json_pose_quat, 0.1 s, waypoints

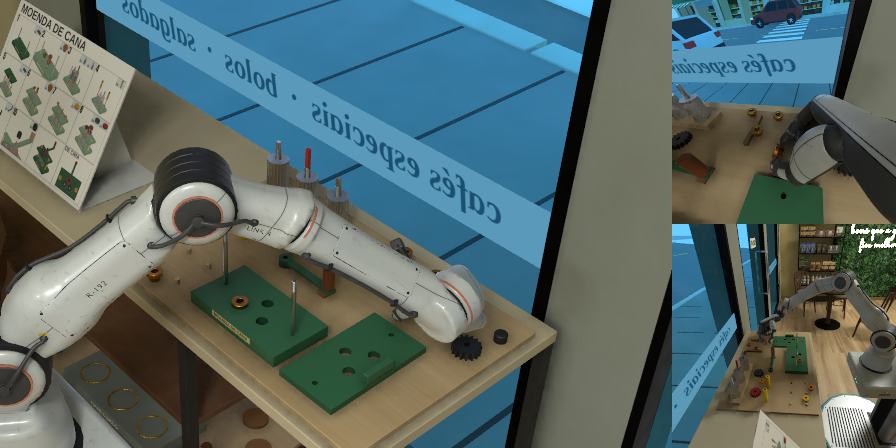R 716 -159 37, 2 64 -76, 100 -5 -1, 18, tips 21 39 176, 21 94 178, 9 62 105, -14 57 94, -30 56 84. Base. Camera -379 -1063 1176, 58 58 -57, 73 -68 5
{"arm": {"position": [0.716, -0.159, 0.037], "rotation": [0.240, -0.682, -0.645, -0.246], "gripper": 0.018, "thumb": [0.021, 0.039, 0.176], "index": [0.021, 0.094, 0.178], "middle": [0.009, 0.062, 0.105], "ring": [-0.014, 0.057, 0.094], "little": [-0.030, 0.056, 0.084]}, "base": [0.000, 0.000, 0.000]}

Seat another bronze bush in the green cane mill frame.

{"arm": {"position": [0.715, -0.166, 0.045], "index": [0.022, 0.093, 0.178], "ring": [-0.014, 0.056, 0.093], "little": [-0.031, 0.056, 0.084]}, "base": [0.001, 0.000, -0.001]}
